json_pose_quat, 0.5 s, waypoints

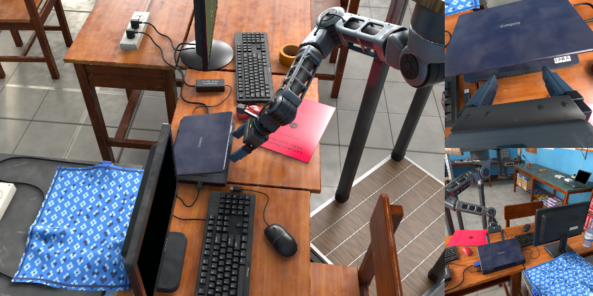R 639 -363 47, 42 -45 -79, -71 -70 2, 94. Camera 1302 435 1169, -41 -54 -74, -79 62 -1
{"arm": {"position": [0.639, -0.363, 0.047], "rotation": [0.134, 0.872, -0.364, 0.297], "gripper": 0.094}}

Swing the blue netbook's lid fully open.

{"arm": {"position": [0.654, -0.372, 0.064], "rotation": [0.134, 0.872, -0.364, 0.298]}}
